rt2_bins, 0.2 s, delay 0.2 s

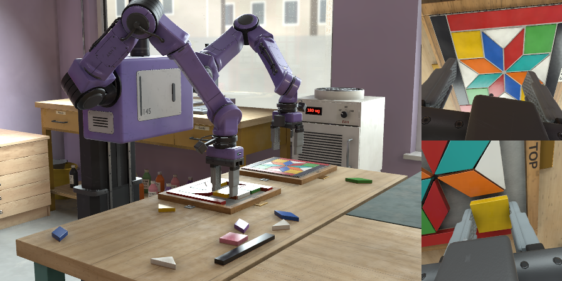R 412 -57 41, 0 0 -100, 100 -1 0, 47. L 377 346 92, 0 0 -100, -96 27 0, 94. Base. Camera 1298 -1292 445, -59 79 -17, 80 60 -1

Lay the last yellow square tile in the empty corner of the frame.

0 128 128 124 128 128 128 141 128 128 128 128 128 128 0 128 128 128
